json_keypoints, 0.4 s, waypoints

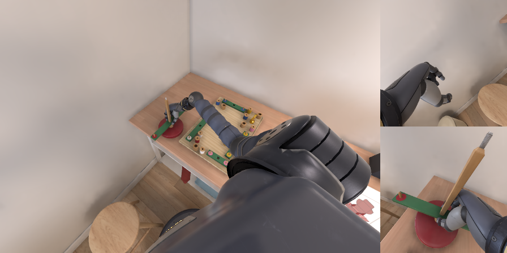R 577 -293 71, -2 36 -93, 97 21 6, 15, tips 14 25 124, 15 66 126, 6 45 63, -10 43 56, -22 42 51. L 341 405 202, 26 0 -97, -97 0 -26, 26, tips 15 -18 124, 15 -75 126, 7 -44 74, -10 -40 66, -22 -39 60. Base. Head -40 54. Camera 106 -47 727, 45 -38 -81, -64 -77 0
{"right": {"points": [578.8, -335.2, 182.7, 559.7, -296.3, 69.4, 594.1, -288.8, 71.7], "thumb": [14.0, 25.4, 124.3], "index": [15.1, 66.4, 125.8], "middle": [6.4, 44.8, 62.7], "ring": [-10.4, 42.6, 56.0], "little": [-22.1, 41.9, 51.0]}, "left": {"points": [310.0, 406.1, 317.4, 319.0, 405.5, 195.5, 363.6, 405.5, 207.6], "thumb": [15.1, -18.4, 124.4], "index": [14.6, -75.5, 125.6], "middle": [6.5, -43.8, 74.3], "ring": [-10.0, -39.9, 65.8], "little": [-21.7, -38.9, 59.8]}, "base": [0.0, 0.0, 0.000], "head": [-0.698, 0.942]}

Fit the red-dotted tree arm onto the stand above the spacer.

{"right": {"points": [578.5, -338.6, 183.5, 556.4, -300.4, 70.0, 596.8, -291.5, 72.7], "thumb": [13.6, 20.6, 124.5], "index": [15.2, 71.8, 126.2], "middle": [6.3, 44.7, 62.9], "ring": [-10.6, 42.8, 55.9], "little": [-21.7, 42.0, 51.1]}, "left": {"points": [310.0, 405.8, 317.5, 318.9, 405.2, 195.6, 363.6, 405.2, 207.7], "thumb": [15.0, -18.5, 124.3], "index": [14.5, -75.2, 125.6], "middle": [6.5, -44.0, 73.8], "little": [-21.4, -38.8, 59.8]}, "head": [-0.696, 0.941]}
